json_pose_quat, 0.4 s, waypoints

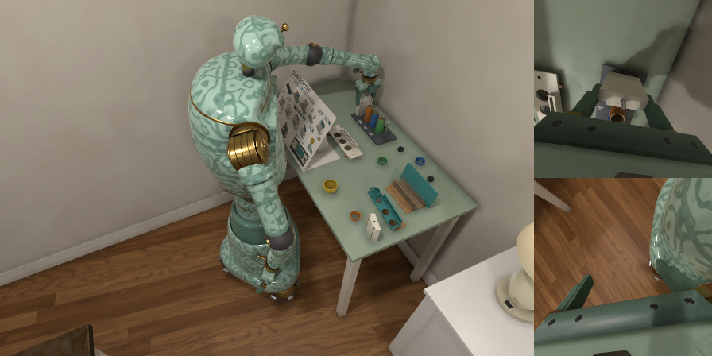R 23 -298 509, -41 -5 -91, 20 97 -15, 110. L 550 471 857, 0 0 -100, 93 37 0, 72. Base. Camera 174 -922 1956, -7 64 -77, 100 2 -8
{"right": {"position": [0.023, -0.298, 0.509], "rotation": [0.203, -0.113, -0.971, 0.051], "gripper": 0.110}, "left": {"position": [0.550, 0.471, 0.857], "rotation": [0.000, 0.563, 0.826, 0.001], "gripper": 0.072}, "base": [0.000, 0.000, 0.000]}

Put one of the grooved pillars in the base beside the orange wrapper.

{"right": {"position": [0.022, -0.298, 0.509]}, "left": {"position": [0.549, 0.471, 0.855], "rotation": [-0.001, 0.563, 0.826, 0.001], "gripper": 0.083}}
